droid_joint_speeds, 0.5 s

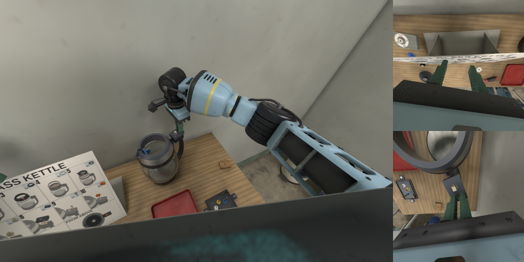R joints 86 2 -72 65 -109 101 121, 514 12 232, 0 -1 -100, 88 47 0, 8. L joints 86 93 -69 112 94 -98 25, 312 514 301, -1 0 -100, 9 -100 0, 48. Torso joints 515. Base. Camera 95 -10 641, 69 -8 -72, -12 -99 0

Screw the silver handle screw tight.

[-0.04, -0.01, 0.06, 0.01, -0.06, 0.04, 0.87, 0.79, 0.00, 0.00, 0.00, 0.00, 0.00, 0.00, 0.00, 0.57, 0.000, 0.000, 0.000, 0.000]
